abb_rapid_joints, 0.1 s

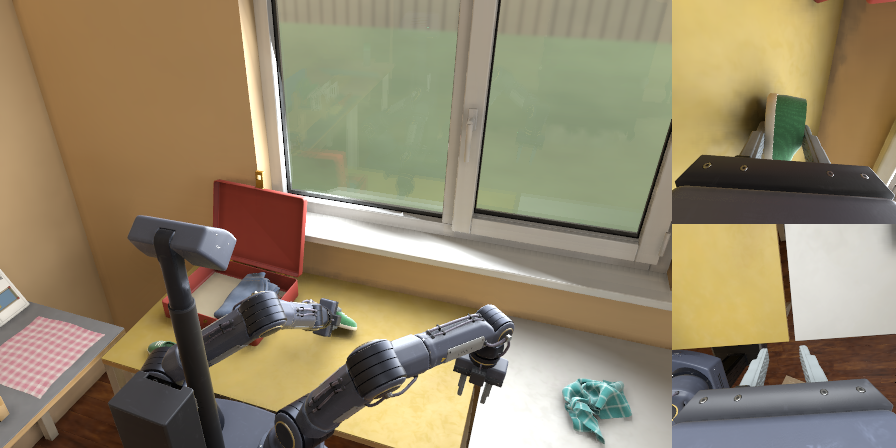R joints -65 -14 -99 84 -26 85 -36, 279 -542 203, 0 10 -100, 1 -100 -10, 44. L joints -71 73 -53 98 -21 0 160, 576 -54 39, 76 0 -65, 65 0 76, 46. Torso joints 419. Base. Camera -674 -630 1245, 78 35 -52, 39 -92 -3
T_ROB_R: MoveAbsJ [-64.7,-14.4,-99.3,84.2,-25.9,84.8,-35.8], vmax, fine, tool0;
T_ROB_R: g_MoveTo 43.8;
T_ROB_L: MoveAbsJ [-70.8,73.4,-53.2,97.6,-21.0,0.0,160.2], vmax, fine, tool0;
T_ROB_L: g_MoveTo 46.3;
Set_torso [418.8];
Set_base [0.0,0.0,0.0];

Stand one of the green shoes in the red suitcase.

T_ROB_L: MoveAbsJ [-70.5,73.2,-53.1,97.5,-21.0,-0.1,160.1], vmax, fine, tool0;
T_ROB_L: g_MoveTo 61.3;
Set_base [0.1,0.0,0.0];
